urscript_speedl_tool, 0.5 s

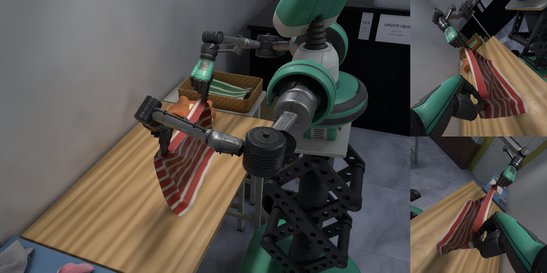R -21 725 1393, -8 100 3, -32 1 -95, 0, tips 16 40 122, 17 55 123, 7 45 63, -10 43 56, -22 42 51. L -146 726 1054, -13 99 5, -28 1 -96, 0, tips 16 -41 123, 17 -55 124, 6 -45 63, -10 -43 56, -22 -42 51. Base. Camera 978, -1 55 84, 100 3 0

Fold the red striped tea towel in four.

speedl(in_tool([-0.092, -0.003, 0.083, 0.00, -0.09, 0.00]), a=5) # right
rq_move(255) # right
set_thumb([0.000, 0.000, 0.000]) # right
set_index([0.000, 0.000, 0.000]) # right
set_middle([0.000, 0.000, 0.000]) # right
set_ring([0.000, 0.000, 0.000]) # right
set_little([0.000, 0.000, 0.000]) # right
speedl(in_tool([-0.088, -0.005, 0.087, 0.00, -0.16, -0.01]), a=5) # left
rq_move(255) # left
set_thumb([0.000, 0.000, 0.000]) # left
set_index([0.000, 0.000, 0.000]) # left
set_middle([0.000, 0.000, 0.000]) # left
set_ring([0.000, 0.000, 0.000]) # left
set_little([0.000, 0.000, 0.000]) # left
set_base([0.000, 0.000, 0.000])
